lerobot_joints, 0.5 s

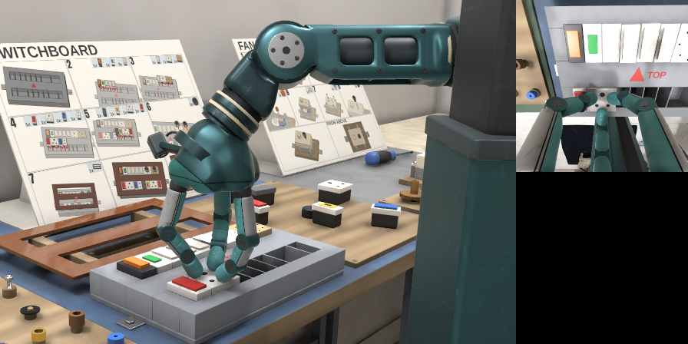R joints -87 -11 99 14 -49 157, 75 295 51, 1 1 -100, 24 -97 -1, 19, tips 0 -17 151, 15 9 151, -15 9 151. Torso joints 843. Base. Camera -674 335 340, 97 -11 -23, -11 -99 4
{"j1.pos": -87.0, "j2.pos": -11.4, "j3.pos": 98.6, "j4.pos": 14.3, "j5.pos": -48.9, "j6.pos": 157.1, "grip.pos": 13, "thumb_x.pos": 0.0, "thumb_y.pos": -17.3, "thumb_z.pos": 151.5, "index_x.pos": 15.4, "index_y.pos": 8.9, "index_z.pos": 151.4, "middle_x.pos": -15.5, "middle_y.pos": 8.9, "middle_z.pos": 151.2, "t1.pos": 843.4, "forward.pos": 0.0, "left.pos": 0.0, "turn_left.pos": 0.0}

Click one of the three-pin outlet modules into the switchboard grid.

{"j1.pos": -86.8, "j2.pos": -12.3, "j3.pos": 103.3, "j4.pos": 13.1, "j5.pos": -53.0, "j6.pos": 158.6, "grip.pos": 21, "thumb_x.pos": 0.0, "thumb_y.pos": -26.3, "thumb_z.pos": 152.9, "index_x.pos": 22.6, "index_y.pos": 13.4, "index_z.pos": 152.9, "middle_x.pos": -22.2, "middle_y.pos": 12.7, "middle_z.pos": 152.7, "t1.pos": 842.7, "forward.pos": 0.2, "left.pos": -0.1, "turn_left.pos": 0.0}
